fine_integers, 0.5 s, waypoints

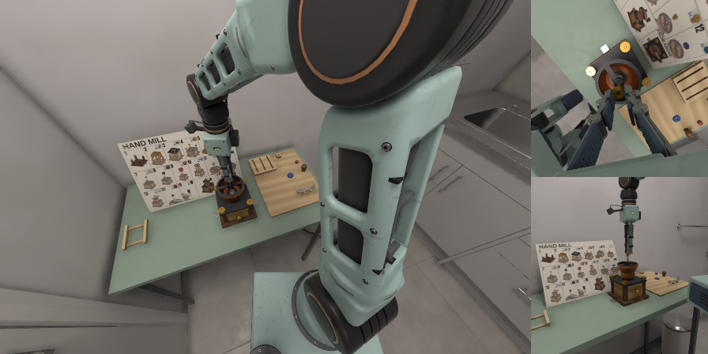R 390 260 238, 1 0 -100, 100 1 1, 20. Base. Camera -3 135 690, 64 0 -77, 0 -100 0
38955,25991,23837,22066,22309,117,1956,0,0,0

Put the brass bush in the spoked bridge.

38958,25991,22859,22062,22310,134,0,-12,8,0
